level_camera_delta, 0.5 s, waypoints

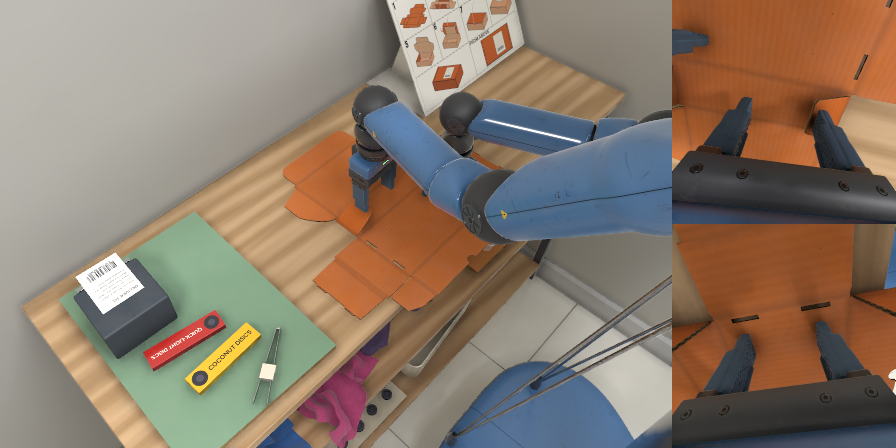R 209 875 774, -1 100 0, 72 0 -69, 68. L 66 840 760, 4 100 4, -69 5 -73, 68. Base. Camera 890, -1 78 63, 100 1 0

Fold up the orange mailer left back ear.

R501508500500500499501 L504523504502501498500 B500501501
